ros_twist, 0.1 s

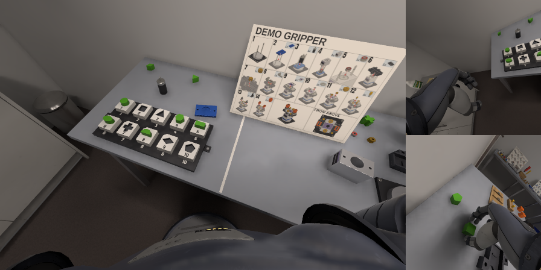R 265 -818 29, 0 0 -100, -49 -87 0, 38, tips 15 20 124, 24 73 125, 6 73 125, -10 40 66, -22 39 59. L 340 459 307, 0 0 -100, -100 0 0, 37, tips 15 -21 124, 24 -73 126, 6 -73 126, -10 -41 66, -21 -39 60. Base. Camera 120 -11 503, 54 -8 -84, -15 -99 0

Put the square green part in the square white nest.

right_twist: {linear: {x: 0.000, y: 0.000, z: 0.000}, angular: {x: 0.00, y: 0.00, z: 0.00}}
right_gripper: {position: 0.038}
right_thumb: {thumb_x: 0.000, thumb_y: 0.000, thumb_z: 0.000}
right_index: {index_x: 0.000, index_y: 0.000, index_z: 0.000}
right_middle: {middle_x: 0.000, middle_y: 0.000, middle_z: 0.000}
right_ring: {ring_x: 0.000, ring_y: 0.000, ring_z: 0.000}
right_little: {little_x: 0.000, little_y: 0.000, little_z: 0.000}
left_twist: {linear: {x: 0.000, y: 0.000, z: 0.000}, angular: {x: 0.00, y: 0.00, z: 0.00}}
left_gripper: {position: 0.037}
left_thumb: {thumb_x: 0.000, thumb_y: 0.000, thumb_z: 0.000}
left_index: {index_x: 0.000, index_y: 0.000, index_z: 0.000}
left_middle: {middle_x: 0.000, middle_y: 0.000, middle_z: 0.000}
left_ring: {ring_x: 0.000, ring_y: 0.000, ring_z: 0.000}
left_little: {little_x: 0.000, little_y: 0.000, little_z: 0.000}
cmd_vel: {linear: {x: 0.000, y: 0.000}, angular: {z: 0.00}}
